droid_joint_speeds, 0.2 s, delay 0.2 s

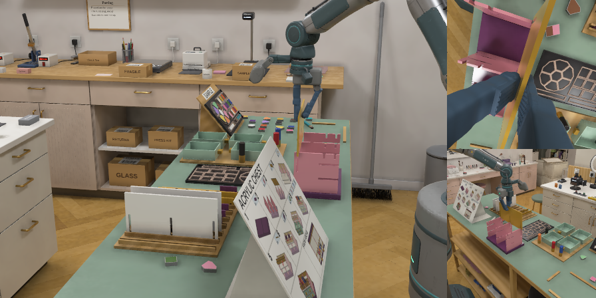R joints 31 29 92 0 59 51, 522 -301 1083, 0 0 -100, 99 12 0, 4. Torso joints 235. Base. Camera 203 1395 1522, 30 -91 -30, -95 -31 -1

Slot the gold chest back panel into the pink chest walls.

[0.01, 0.12, 0.06, 0.01, -0.17, 0.03, 1.00, 0.000, 0.000, 0.000, 0.00]
